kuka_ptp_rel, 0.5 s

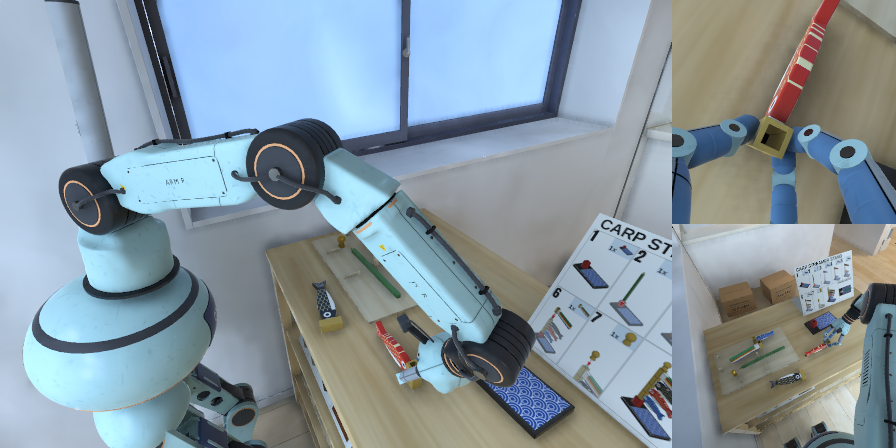R joints 44 68 64 30 75 -61, 426 -299 37, -2 59 -81, 100 1 -1, 10, tips 0 -28 146, 5 2 146, -4 2 146. Torso joints 292. Base. Camera 140 -685 606, 30 83 -47, 93 -37 -7

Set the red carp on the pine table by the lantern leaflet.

GRIP(30.7)
SET_thumb({thumb_x 0.0, thumb_y -42.2, thumb_z 11.6})
SET_index({index_x 36.1, index_y 21.0, index_z 29.4})
SET_middle({middle_x -36.5, middle_y 21.2, middle_z 29.3})
